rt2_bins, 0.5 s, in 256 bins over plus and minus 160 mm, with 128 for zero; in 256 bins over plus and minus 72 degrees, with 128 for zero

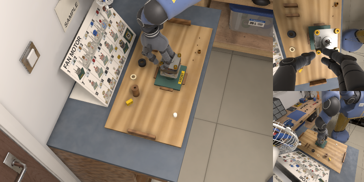R 580 -730 170, -9 11 -99, -66 74 14, 17, tips 0 -20 176, 15 19 178, -15 19 178. Base. Camera 863 11 1330, -11 -49 -87, -92 37 -10

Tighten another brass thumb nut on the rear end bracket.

0 128 129 124 128 128 128 225 128 128 128 128 128 128 128 128 128 128 128 128
